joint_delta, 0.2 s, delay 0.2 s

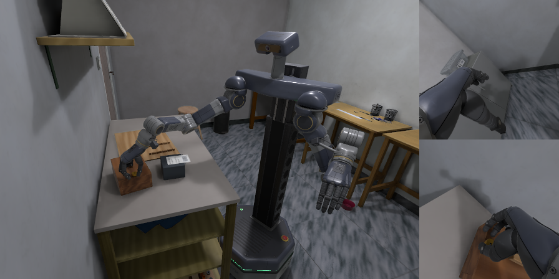R joints 24 67 -51 57 26 -76 36, 701 -242 99, 0 0 -100, 96 -29 0, 24, tips 19 25 124, 25 65 126, 1 64 125, -10 41 63, -22 40 57. L joints 99 37 -42 129 56 -99 -5, 341 420 172, 20 3 -98, -96 -17 -20, 96, tips 15 12 123, 21 -106 124, 4 -106 125, -13 -107 122, -28 -104 102. Torso joints 520. Base. Camera 1046 569 680, -64 -64 -44, -72 70 3

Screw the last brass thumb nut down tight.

R500500500500500500500515t496494500i499509500m505510500r500499502l500499503 B500500500
